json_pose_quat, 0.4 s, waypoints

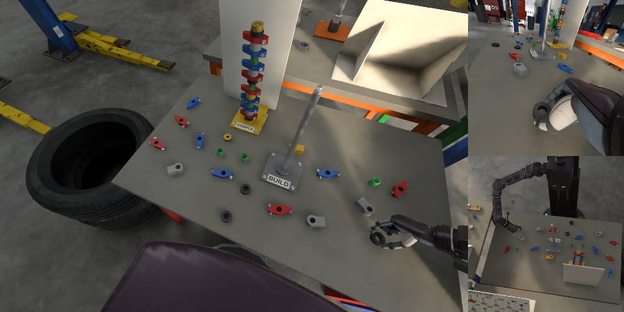R 365 -304 745, -38 32 -87, 64 77 0, 16, tips 13 19 104, 12 59 105, 5 37 57, -8 34 51, -18 33 46. Base. Head 24 59. Camera 113 25 1334, 47 22 -85, 41 -91 0
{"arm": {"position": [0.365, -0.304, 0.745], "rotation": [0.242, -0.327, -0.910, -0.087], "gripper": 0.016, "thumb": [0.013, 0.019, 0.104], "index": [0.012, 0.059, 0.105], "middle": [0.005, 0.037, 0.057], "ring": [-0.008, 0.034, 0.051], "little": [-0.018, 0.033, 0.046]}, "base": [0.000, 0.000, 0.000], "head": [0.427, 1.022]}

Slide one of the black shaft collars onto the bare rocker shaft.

{"arm": {"position": [0.378, -0.289, 0.808], "rotation": [0.238, -0.378, -0.889, -0.102], "gripper": 0.001, "thumb": [0.014, 0.035, 0.100], "index": [0.014, 0.044, 0.102], "middle": [0.005, 0.037, 0.054], "ring": [-0.008, 0.034, 0.048], "little": [-0.018, 0.034, 0.043]}}
